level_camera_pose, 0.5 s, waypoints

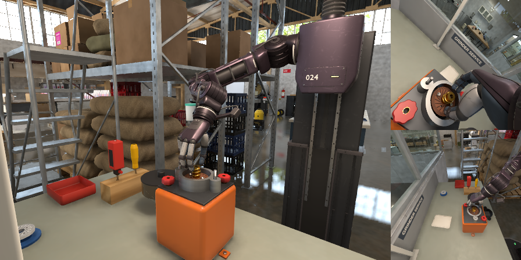R 1 188 526, 0 100 1, -62 0 -79, 39, tips 12 13 104, 20 65 105, 5 65 105, -8 34 55, -18 33 50. Base. Camera 409, 0 18 98, 100 0 0
R500547381500600501438500421039t500500500i500500500m500500500r500500500l500500500 B500500500

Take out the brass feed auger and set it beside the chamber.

R500549381500600500439499421026t500509500i500491500m500492500l501500500
